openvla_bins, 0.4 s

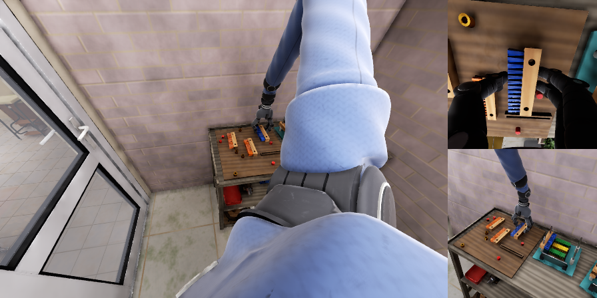R 263 -134 1061, 0 70 71, 99 -12 12, 51, tips 0 -37 176, 15 36 178, -15 36 178. Base. Head -46 44. Camera 735, 0 -71 -71

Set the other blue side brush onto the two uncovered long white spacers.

201 83 105 127 128 129 60 128 128 128 128 128 128 128 128 128 128 128 128 128 128
